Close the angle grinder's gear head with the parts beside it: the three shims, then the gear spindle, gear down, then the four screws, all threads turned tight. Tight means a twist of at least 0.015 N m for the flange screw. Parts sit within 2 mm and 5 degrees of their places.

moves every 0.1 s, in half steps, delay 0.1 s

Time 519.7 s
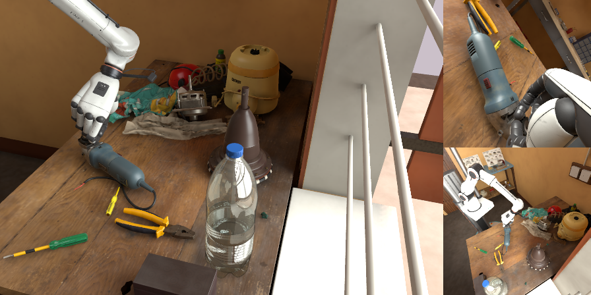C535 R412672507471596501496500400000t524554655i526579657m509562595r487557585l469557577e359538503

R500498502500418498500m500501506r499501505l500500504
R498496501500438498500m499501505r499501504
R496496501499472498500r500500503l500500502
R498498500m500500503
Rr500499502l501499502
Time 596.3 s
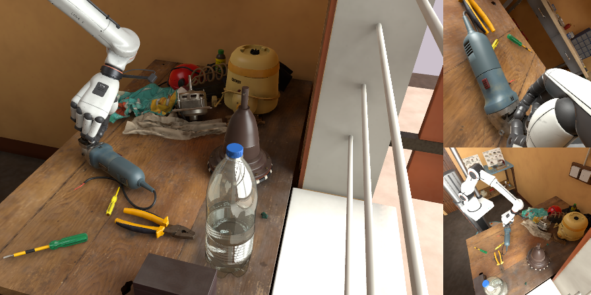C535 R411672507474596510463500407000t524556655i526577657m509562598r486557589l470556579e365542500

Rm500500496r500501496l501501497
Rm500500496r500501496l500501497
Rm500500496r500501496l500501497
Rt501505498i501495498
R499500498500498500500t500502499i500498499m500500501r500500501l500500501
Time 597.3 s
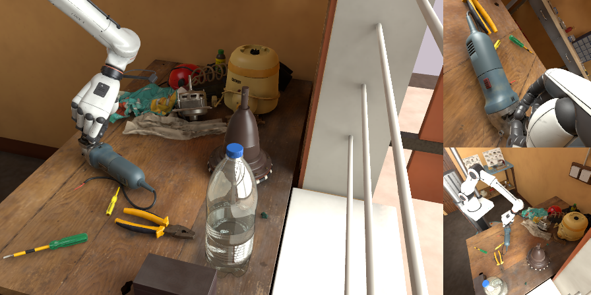C535 R411672507471596502494500400000t524554655i526580657m509562595r486558585l469558576e361539503

R500498502500420500500m500500503r500500503l500499502
R500498502500422500500m500500503r500498504l500499502
R498498501500450498500m500500503r500499504l500499502
Rm500500503l500500502
Rm500500503r500500502l500500502
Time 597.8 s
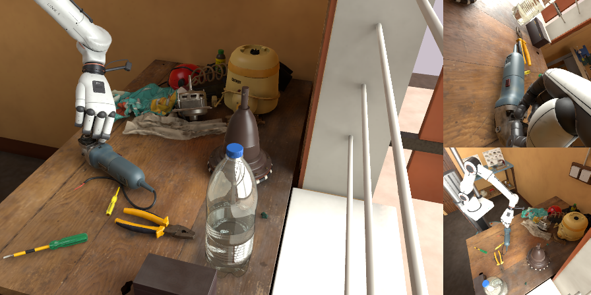C535 R412672507474596487545500411000t524553655i526580657m509562600r486556591l469556580e352532504

Rm500500503r500501502l500500502
Rt500502500i500497500m499500505r500501503l501499504
Rt500505500i500495500
R499498498500506500500i500495500
R499498498500534500500t500504500i500496500
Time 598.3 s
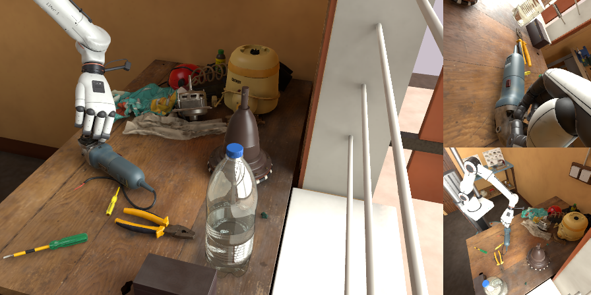C535 R412672507474596487544500410000t524556655i526578658m509561605r486557594l470556584e352533504

R499498496500562500500t501501498i501497497m500501500r500500499
R499500496500576500500t501503497i501495496m500501497r500500496l500500497
R499500494500580500500t501505496i501493495m500500495l501501496
R499498494500578500500i501494497m500500495r500500496
R497498495500576500500m500500495r499500496l501501496
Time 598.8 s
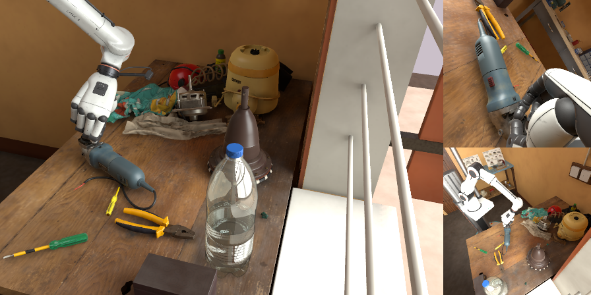C535 R411672507472596506477499403000t524555655i526577657m509562600r486557590l470556581e363541502

R499498498501550502500m500500496r499500496
R499498498m500500496r500501496l500501497
R499498498502502500500m500500496r500501496l500501497
Rm500500496r500501496l500501497
Rt501505498i501495498
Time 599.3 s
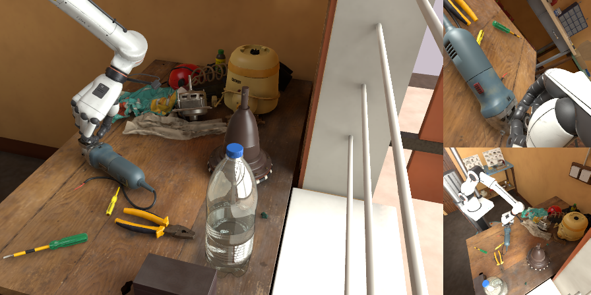C535 R411672507474596512456500410000t525555655i526577657m509562593r486558583l470558575e366543499

R499498498500498500500t500502499i500498499m500500501r500500501l500500501
R500498498500492500500t500499500i500501500m500500503r500500503
R500500500500468500500i500502500
R500500500500438500500t500498500i500502500r500500501
R500498502500424500500i500502500m500500502r500499502l500499502
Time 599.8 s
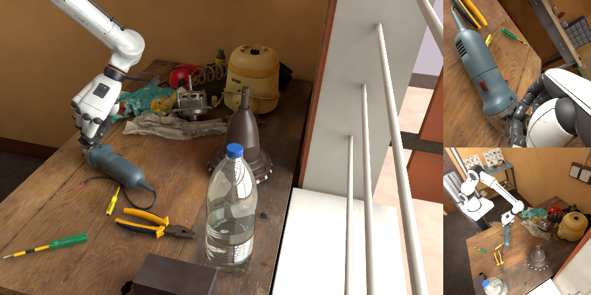C535 R412672507471596506479500402000t524554655i526579657m509562595r486558585l469558576e363541502

R499498504500420498500m500500503r500500503
R497498503500420498500m500501505r500501504l500500502
R498496501500424498500m500502505r500501504l500500502
R498496501500450498500i499500500m500500503r500500503l500500502
Rm500500503r499500503l500500502
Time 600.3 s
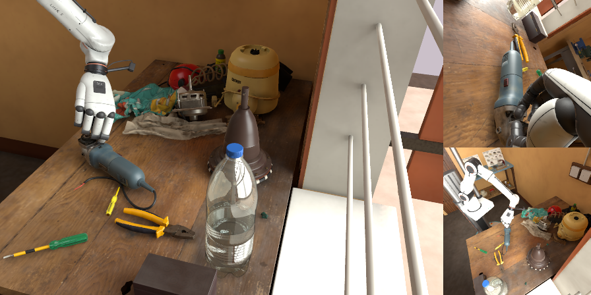C535 R412672507474596487545500410000t524553655i526580657m509563601r486558591l469557580e352532504

Rm500500503r500499502l500500502
R499500498498500500500r500499502l501500502
Rm500500502
Rm499499502r500500501l501499502
Rt500502500i500497500l501498503
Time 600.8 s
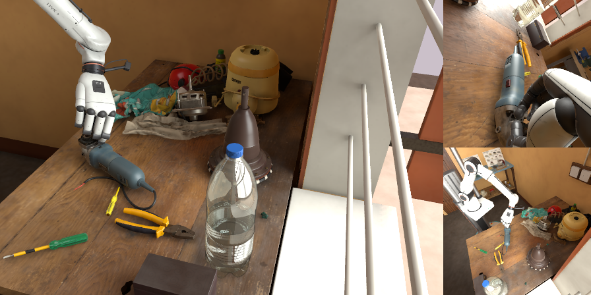C535 R412672507474596486546499411000t524553655i526580657m509562605r486557594l470557583e352533504

R499498498500502500500t500505500i501494500
R499498498500508500500
R499498496500534498500t500500499i501495499
R499498496500562498500t500501498i500497497m500501500r500500499l500500499
R499500496502576500500t501504497i501495496m500500496r500500496l500500497
